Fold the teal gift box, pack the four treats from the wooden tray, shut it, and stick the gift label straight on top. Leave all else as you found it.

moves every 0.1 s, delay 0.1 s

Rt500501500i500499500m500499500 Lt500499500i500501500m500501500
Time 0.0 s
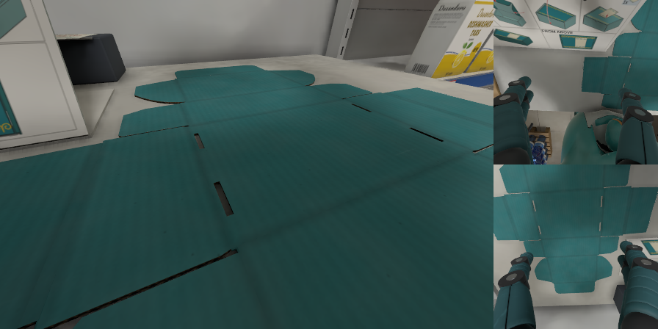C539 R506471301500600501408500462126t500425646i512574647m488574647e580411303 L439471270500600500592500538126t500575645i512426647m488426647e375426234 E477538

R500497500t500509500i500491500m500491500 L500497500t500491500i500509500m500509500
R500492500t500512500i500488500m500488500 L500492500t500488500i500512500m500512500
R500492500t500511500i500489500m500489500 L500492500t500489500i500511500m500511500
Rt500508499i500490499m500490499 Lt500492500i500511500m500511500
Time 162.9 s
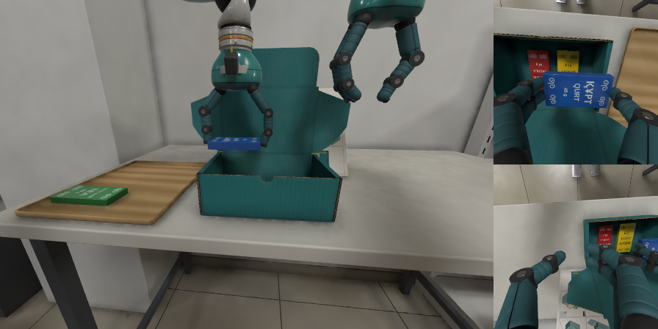C518 R544493325500600500400500510029t500476646i512523646m488523647e600446276 L501513339500600500400500509094t500559645i512447647m488447647e438449302 E505518

L519550502e520528504
L505550503e510527504
L500536503
L500523501
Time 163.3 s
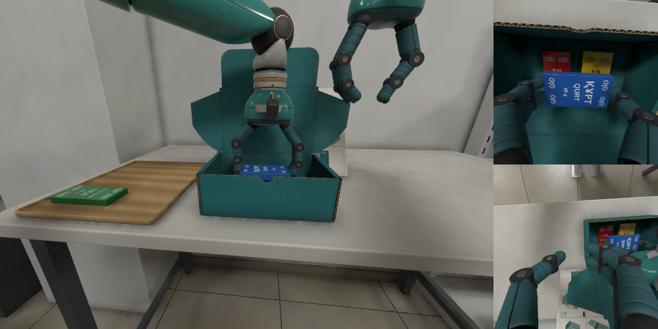C518 R544493325500600500400500510029t500476646i512523646m488523647e600446276 L509531339500600500400500509094t500559645i512447647m488447647e445460303 E505518

L500516500
L499507500
L499502500
hold
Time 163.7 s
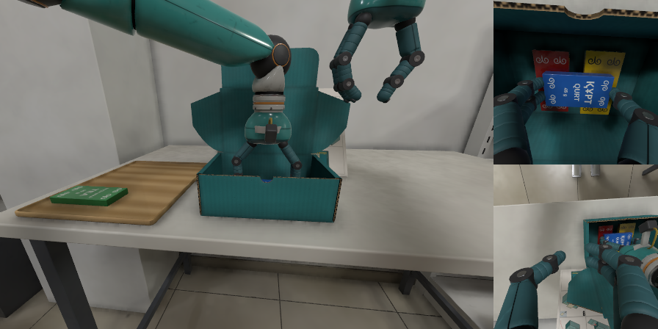C518 R544493325500600500400500510029t500476646i512523646m488523647e600446276 L509537339500600500400500509094t500559645i512447647m488447647e445462303 E505518

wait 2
L500500500
L500498500
L499491500
L499468499
L496448498
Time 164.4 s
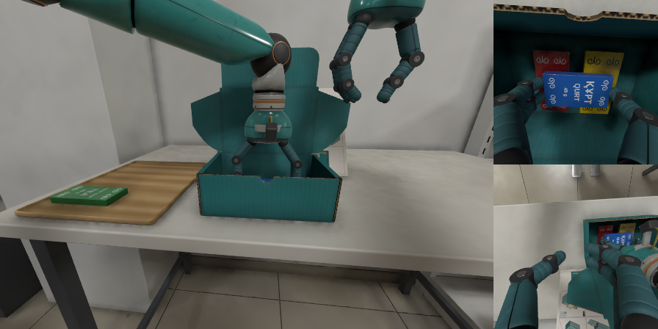C518 R544493325500600500400500510029t500476646i512523646m488523647e600446276 L508534339500600500400500509094t500559645i512447647m488447647e444459303 E505518

L480450497500498500500e478469497
L461465498499496500500e463475496
L446481501499495500500e451485494
L439492502500495500500e447492491
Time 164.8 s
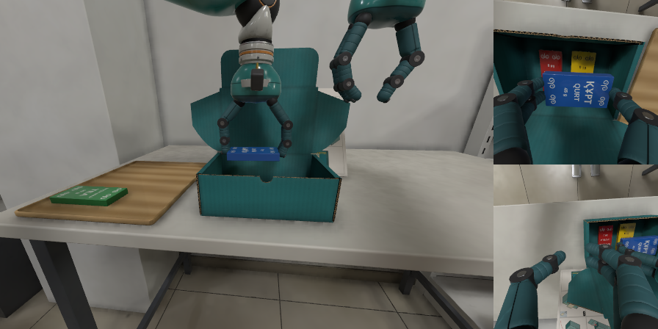C518 R544493325500600500400500510029t500476646i512523646m488523647e600446276 L497515338500600500400500505094t500559645i512447647m488447647e428448301 E505518

L437498502500494500500e448496488
L436498502499494500500e449497484
L436500501499492501500e454498482
L436500501500489501500e456498479
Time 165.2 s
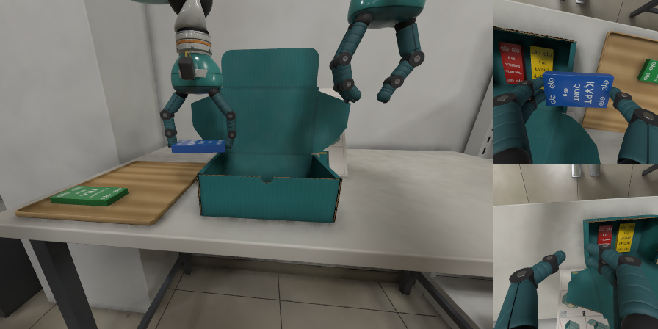C518 R544493325500600500400500510029t500476646i512523646m488523647e600446276 L469514339501600500400501496094t500559645i512447647m488447647e406447294 E505518

L443502500500482500500e463499480
L452506499499475500500e472500483
L462506499499471500500
L468506499500470501500
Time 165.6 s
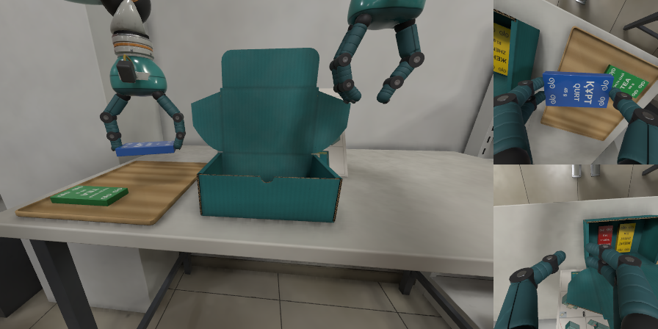C518 R544493325500600500400500510029t500476646i512523646m488523647e600446276 L446515340501600500406500466094t500559645i512447647m488447647e392447286 E505518

L471508498500470501500
L472508498500470500500
L472508498500470500500
L472508497500471500500
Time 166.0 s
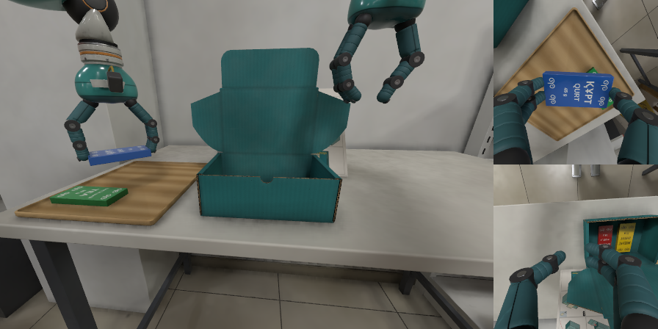C518 R544493325500600500400500510029t500476646i512523646m488523647e600447276 L433519339500600500431500427094t500559645i512447647m488447647e385448281 E505518

L472507497500470500500e488498488
L473507498500470500500e490497489
L473507499501471500500
L475507498500474501500
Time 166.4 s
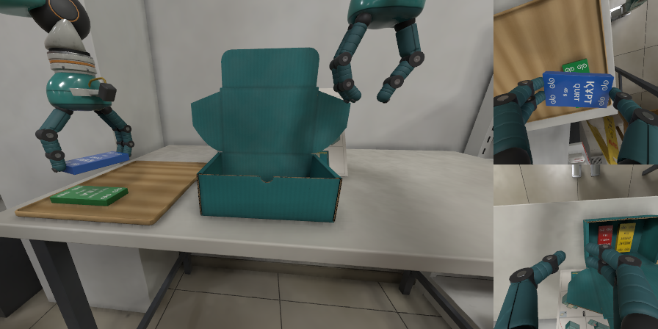C518 R544493325500600500400500510029t500476646i512523646m488523647e600446276 L421522338500600500470500405094t500559645i512447647m488447647e380448276 E505518

L485506499500484500500
L496504500500495500500
L500502500
hold
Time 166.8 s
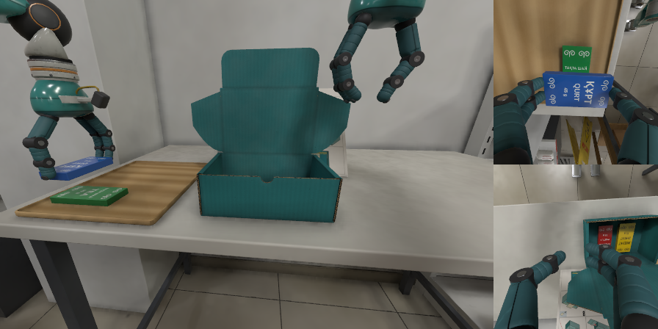C518 R544493325500600500400500510029t500476646i512523646m488523647e600446276 L415524338500600500490500401094t500559645i512447647m488447647e378448274 E505518

hold
L512496501500514500500
L525492502500527500500
L530490502500531500500
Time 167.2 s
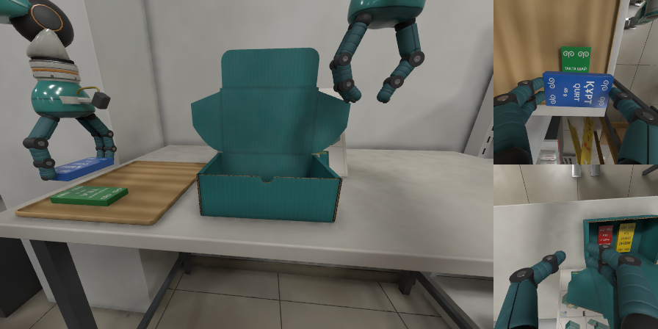C518 R544493325500600500400500510029t500476646i512523646m488523647e600446276 L419523338500600500475500403094t500559645i512447647m488447647e380448276 E505518

L529490502500531500500
L529491502500532500500e513497512
L529491502500531500500e515494512
L529490502500531500500
